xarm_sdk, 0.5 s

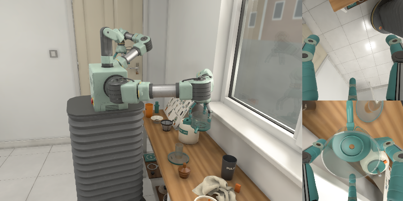R 539 -173 258, 1 -1 -100, -17 99 -1, 113, tips 0 -67 148, 55 31 147, -55 31 147. L 222 563 467, 0 0 -100, 0 -100 0, 142, tips 0 82 147, 71 -41 147, -71 -41 147. Base. Camera -133 -1144 740, 32 89 -32, 94 -34 2
right.set_servo_cartesian([539.4, -173.1, 258.1, -179.5, 0.5, -170.3])
right.set_gripper_position(674)
right.move_thumb(0.0, -67.0, 147.7)
right.move_index(54.5, 30.5, 147.1)
right.move_middle(-55.3, 31.2, 147.0)
left.set_servo_cartesian([221.6, 563.4, 466.9, 180.0, 0.2, 0.0])
left.set_gripper_position(850)
left.move_thumb(0.0, 82.0, 146.6)
left.move_index(71.1, -41.0, 146.5)
left.move_middle(-71.1, -41.0, 146.5)
base.move(0.0, 0.0, 0.0)

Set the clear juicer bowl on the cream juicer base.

right.set_servo_cartesian([546.2, -54.2, 308.6, -179.8, 0.1, -177.7])
right.set_gripper_position(586)
right.move_thumb(0.0, -38.4, 147.8)
right.move_index(17.2, 9.5, 141.8)
right.move_middle(-17.3, 7.2, 142.0)
left.set_servo_cartesian([221.6, 564.4, 466.5, 179.9, 0.2, 0.0])
